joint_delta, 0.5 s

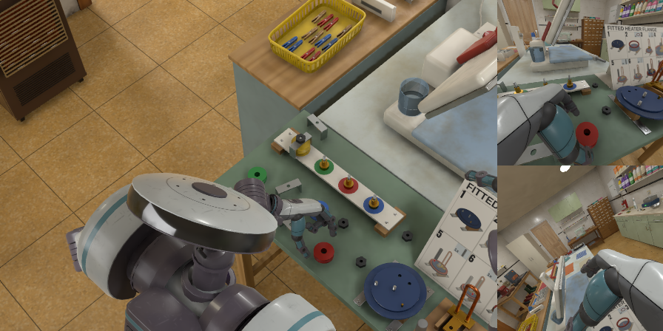R joints 58 75 -7 131 -110 62 -77, 618 -284 1386, 43 77 -47, 87 -50 -2, 119, tips 21 -14 152, 30 130 154, 6 130 155. L joints 16 37 -22 131 34 -60 44, 492 73 846, -6 -52 -85, -99 12 0, 50, tips 21 -9 153, 21 -106 155, 8 -55 93. Torso joints 504. Camera -258 -520 2547, 39 44 -81, 68 -73 -6

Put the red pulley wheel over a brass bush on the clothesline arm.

R501499499500500501500500t500500500 L496479479477474516491488t500492500i500510500m500501500
